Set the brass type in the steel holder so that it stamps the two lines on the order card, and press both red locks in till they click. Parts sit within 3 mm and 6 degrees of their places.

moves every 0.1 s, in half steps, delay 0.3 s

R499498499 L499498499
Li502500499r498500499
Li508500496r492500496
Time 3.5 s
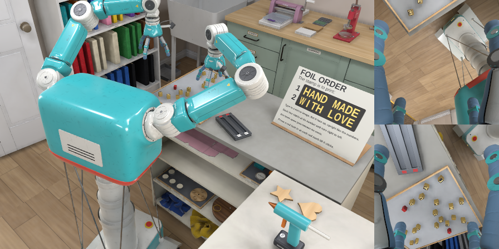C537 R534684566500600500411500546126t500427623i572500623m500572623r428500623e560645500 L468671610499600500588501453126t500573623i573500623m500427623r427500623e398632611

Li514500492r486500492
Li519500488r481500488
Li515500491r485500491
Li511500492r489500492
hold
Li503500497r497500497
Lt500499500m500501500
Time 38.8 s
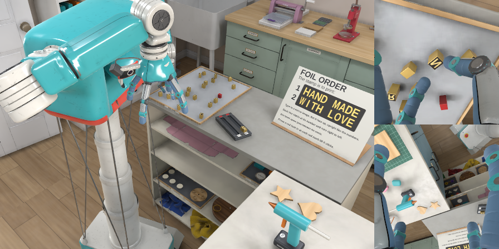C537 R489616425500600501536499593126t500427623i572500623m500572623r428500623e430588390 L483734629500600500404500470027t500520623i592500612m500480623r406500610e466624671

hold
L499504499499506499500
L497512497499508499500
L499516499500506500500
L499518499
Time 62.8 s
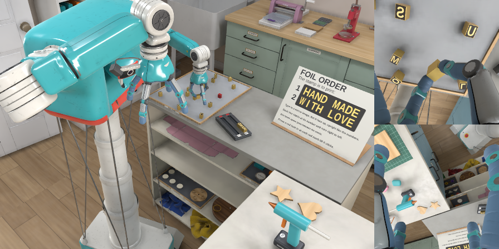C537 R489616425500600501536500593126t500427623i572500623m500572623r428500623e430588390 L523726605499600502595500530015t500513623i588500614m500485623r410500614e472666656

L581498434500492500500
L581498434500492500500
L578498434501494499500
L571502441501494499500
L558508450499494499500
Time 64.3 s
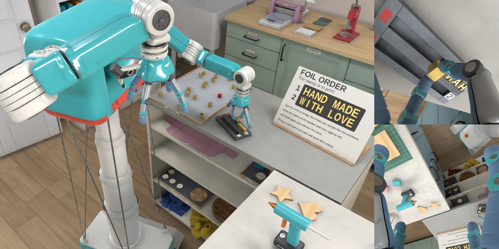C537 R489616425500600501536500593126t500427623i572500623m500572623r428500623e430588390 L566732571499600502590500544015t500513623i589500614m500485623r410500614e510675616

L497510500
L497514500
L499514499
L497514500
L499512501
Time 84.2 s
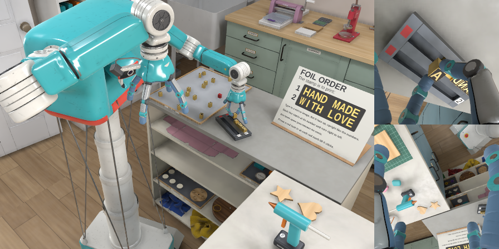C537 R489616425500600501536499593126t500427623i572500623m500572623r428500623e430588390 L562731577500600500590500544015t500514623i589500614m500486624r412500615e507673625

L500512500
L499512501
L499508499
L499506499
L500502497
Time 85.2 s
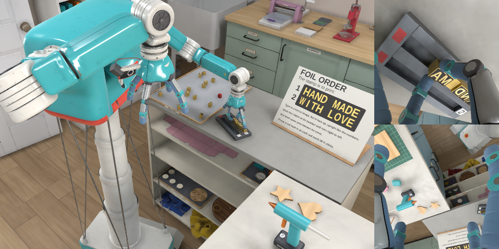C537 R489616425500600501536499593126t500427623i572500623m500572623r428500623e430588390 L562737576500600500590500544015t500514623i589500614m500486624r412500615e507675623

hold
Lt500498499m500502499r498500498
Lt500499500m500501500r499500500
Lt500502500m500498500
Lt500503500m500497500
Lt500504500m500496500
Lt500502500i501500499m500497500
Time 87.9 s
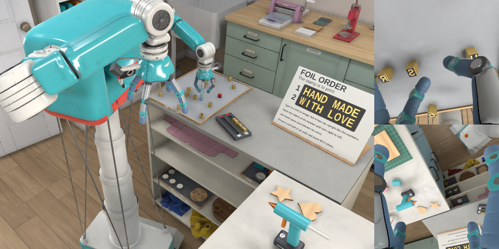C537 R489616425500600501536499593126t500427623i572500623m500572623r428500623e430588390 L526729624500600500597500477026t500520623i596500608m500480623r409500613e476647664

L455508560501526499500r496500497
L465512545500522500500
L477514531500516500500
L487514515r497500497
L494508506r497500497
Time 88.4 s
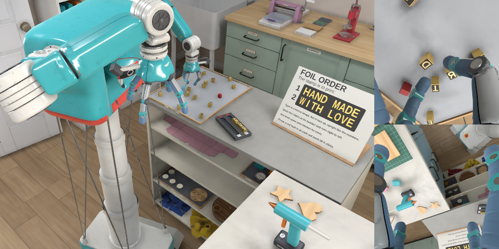C537 R489616425500600501536499593126t500427623i572500623m500572623r428500623e430588390 L511731643500600500587500451026t500520623i596500608m500480623r409500613e466628671

Lr497500497
hold
hold
L499502496
L499508493500502500500
L500510494
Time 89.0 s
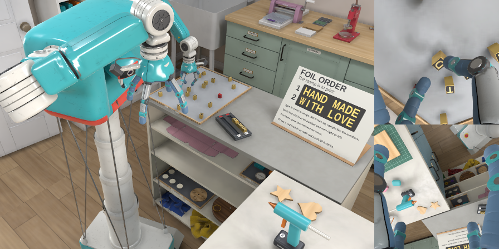C537 R489616425500600501536499593126t500427623i572500623m500572623r428500623e430588390 L509733646500600500584500446026t500520623i596500608m500480623r407500611e465628671

L500510497
L499514499
L499516501
L499512501
L500508500t500495500m500504500
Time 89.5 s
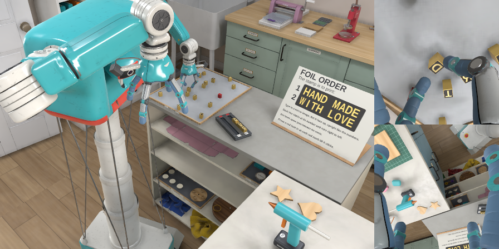C537 R489616425500600501536499593126t500427623i572500623m500572623r428500623e430588390 L509736645500600500584500446026t500520623i596500608m500480623r407500611e464631671

L500504500t500494500m500505500
L499502501t500494500m500505500
Lt500494500m500505500
Lt500494500m500505500
Lt500498499m500503499
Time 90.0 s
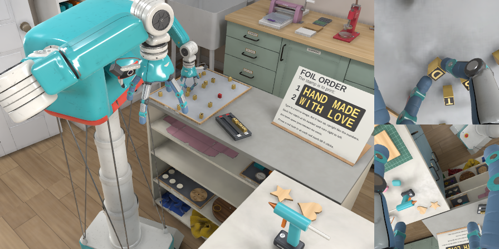C537 R489616425500600501536499593126t500427623i572500623m500572623r428500623e430588390 L509739645500600500584500446018t500515624i596500608m500483623r407500611e464634670

Lt500498498i497500502m500505497r499500499
Li497500503
Lt500497498i497500503r501500500
L500496500i497500502m500503498
L500486500i496500503
L500472500500498500500
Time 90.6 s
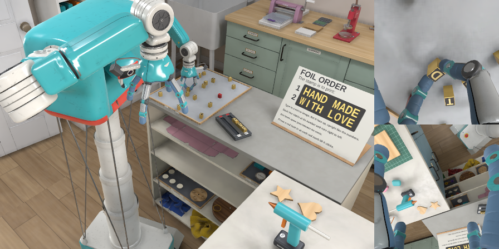C537 R489616425500600501536500593126t500427623i572500623m500572623r428500623e430588390 L509740645500600500584500446015t500513624i594500610m500485623r407500612e464635670

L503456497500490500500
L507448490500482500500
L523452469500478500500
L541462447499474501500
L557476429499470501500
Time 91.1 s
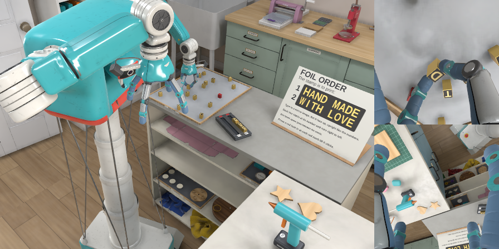C537 R489616425500600501536500593126t500427623i572500623m500572623r428500623e430588390 L509734645500600500586500448015t500513623i590500613m500485623r411500615e464630671

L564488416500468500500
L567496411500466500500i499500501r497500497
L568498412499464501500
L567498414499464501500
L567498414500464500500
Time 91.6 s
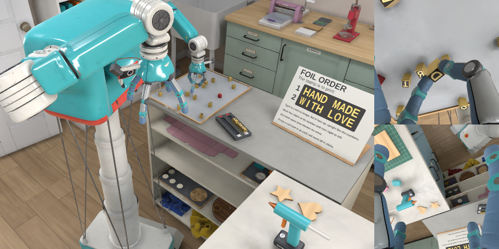C537 R489616425500600501536500593126t500427623i572500623m500572623r428500623e430588390 L521726630500600500596500472015t500513623i590500613m500485623r411500615e472636669

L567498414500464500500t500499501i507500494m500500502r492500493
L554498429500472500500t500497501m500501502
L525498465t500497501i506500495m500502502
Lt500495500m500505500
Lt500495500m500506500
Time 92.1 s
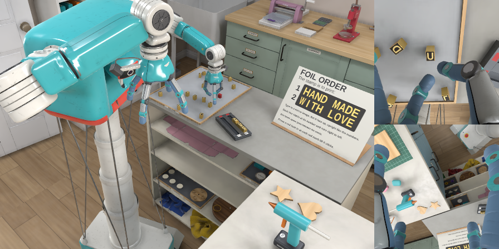C537 R489616425500600501536500593126t500427623i572500623m500572623r428500623e430588390 L540726607500600500600500506009t500510622i590500613m500488622r411500615e488658655

Lt500506500m500496499r497500497
L493496510500506500500t500514500m500489500
L485496520500510500500t500514500
L475498529499514499500m500492500
L468498539499516499500
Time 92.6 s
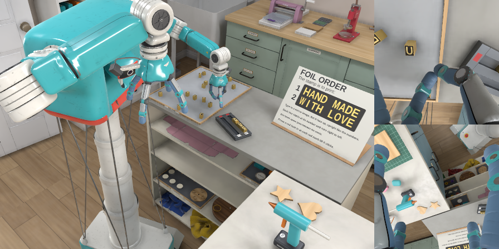C537 R489616425500600501536500593126t500427623i572500623m500572623r428500623e430588390 L543726602500600500599500512001t500506623i596500608m500491623r408500612e491661652

L459498550500518500500
L456502556500518500500
L458512554500516500500
L464520546500516500500
L474526533500514500500
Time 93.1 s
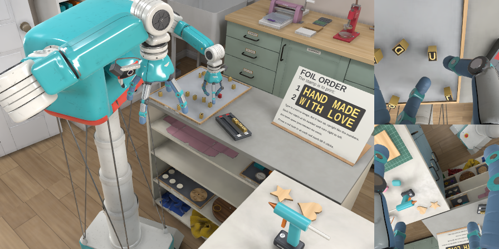C537 R489616425500600501536499593126t500427623i572500623m500572623r428500623e430588390 L536726611500600500600500498026t500520623i596500608m500480623r409500613e485654659

L484526521501510499500
L491520511
L496510504500502500500
L499504501
hold
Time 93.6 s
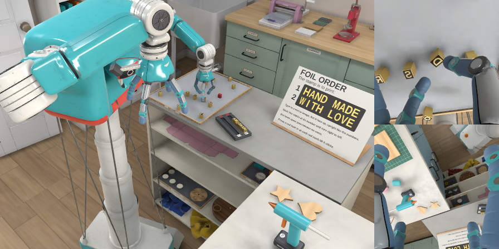C537 R489616425500600501536499593126t500427623i572500623m500572623r428500623e430588390 L528732622500600500599500485026t500520623i596500608m500480623r409500613e477648664

hold
L501500496500498500500
L504504493
L503508494500498500500
L500510500
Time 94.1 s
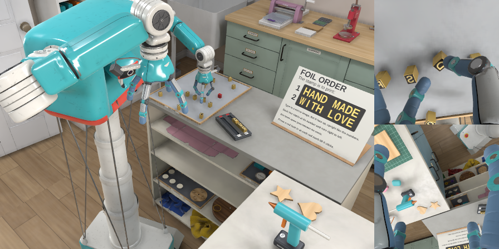C537 R489616425500600501536499593126t500427623i572500623m500572623r428500623e430588390 L527734622500600500599500484026t500520623i596500608m500480623r409500613e477649664

L499512501
L499512501
L499510499
L500508500t500495500m500504500r495500496
L500504500t500494500
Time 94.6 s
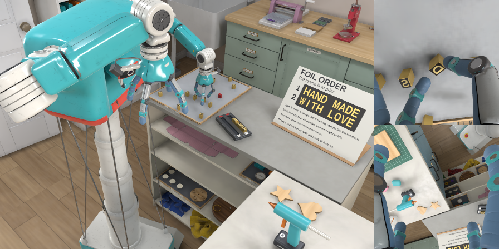C537 R489616425500600501536499593126t500427623i572500623m500572623r428500623e430588390 L528737621500600500599500485026t500520623i596500608m500480623r409500613e477652662

Lm500505500
L499500501t500494500m500505500
Lt500494500m500505500
Lt500498499m500502499
Lt500498498i497500502m500504498r501500501
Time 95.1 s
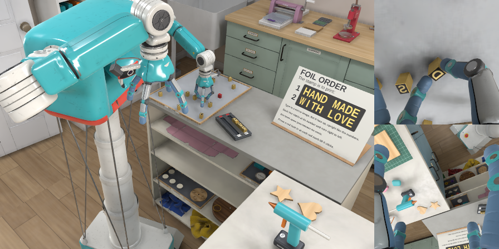C537 R489616425500600501536499593126t500427623i572500623m500572623r428500623e430588390 L528739621500600500599500485018t500515623i596500608m500483623r405500610e477654662

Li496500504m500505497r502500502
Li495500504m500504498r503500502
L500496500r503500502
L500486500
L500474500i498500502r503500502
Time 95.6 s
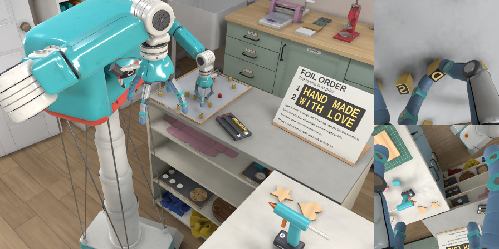C537 R489616425500600501536500593126t500427623i572500623m500572623r428500623e430588390 L528739621500600500599500485015t500513623i594500610m500485623r405500609e477654662

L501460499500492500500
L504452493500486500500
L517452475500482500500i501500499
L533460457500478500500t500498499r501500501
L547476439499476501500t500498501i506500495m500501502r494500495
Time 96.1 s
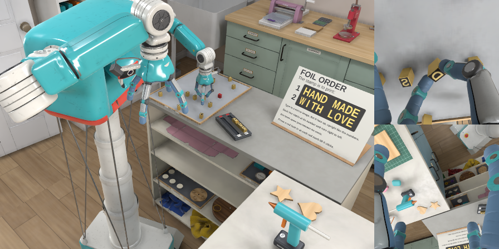C537 R489616425500600501536500593126t500427623i572500623m500572623r428500623e430588390 L528734621500600500599500487015t500513623i591500613m500485623r409500613e477651663

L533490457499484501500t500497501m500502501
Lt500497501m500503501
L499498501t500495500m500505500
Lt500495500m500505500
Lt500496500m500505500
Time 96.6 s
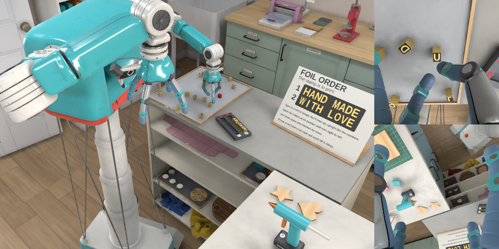C537 R489616425500600501536499593126t500427623i572500623m500572623r428500623e430588390 L537726611500600500600500505007t500509623i593500611m500488623r407500611e485655658

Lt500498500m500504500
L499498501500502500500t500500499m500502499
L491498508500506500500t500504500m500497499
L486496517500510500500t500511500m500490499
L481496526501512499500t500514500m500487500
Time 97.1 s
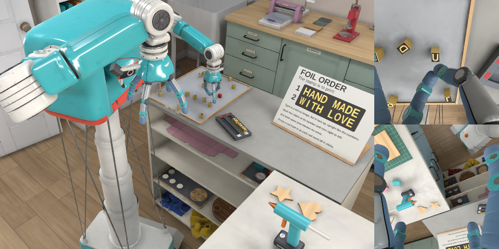C537 R489616425500600501536499593126t500427623i572500623m500572623r428500623e430588390 L537726611500600500600500506000t500505624i596500609m500493624r404500608e485655658

L475500532501516499500
L471512536500516500500
L472522535500514500500
L481528524500514500500
L490526513500512500500
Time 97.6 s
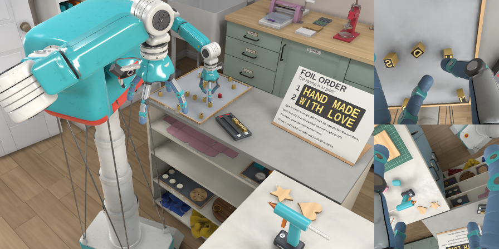C537 R489616425500600501536499593126t500427623i572500623m500572623r428500623e430588390 L533726616500600500600500496021t500518623i596500609m500483623r404500608e481650662

L496518504
L499510501
hold
hold
L500504500500494500500
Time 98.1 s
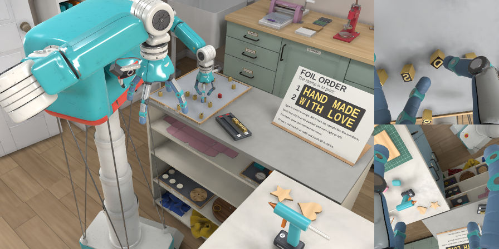C537 R489616425500600501536499593126t500427623i572500623m500572623r428500623e430588390 L529733621500600500599500485025t500520623i596500609m500480623r404500608e478649663

L501512499500490500500
L501516499
L500516500
L500514500
L500510500t500495500m500505500
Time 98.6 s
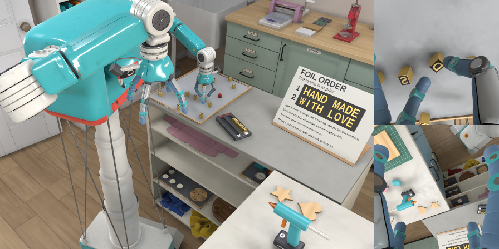C537 R489616425500600501536499593126t500427623i572500623m500572623r428500623e430588390 L529735621500600500599500489026t500520623i596500609m500480623r404500608e477652662

Lt500494500m500506500
L499502501t500494500
Lt500494500m500506500
Lt500497499m500502499
Lt500497498i499500501m500505497r500500501
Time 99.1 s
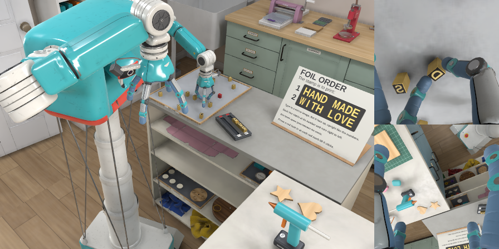C537 R489616425500600501536499593126t500427623i572500623m500572623r428500623e430588390 L529739621500600500599500489019t500516624i596500609m500483624r404500608e477654661

Li498500502r501500501
Li497500502r503500503
Lr505500504
L499496499
L499486499i497500502r504500503
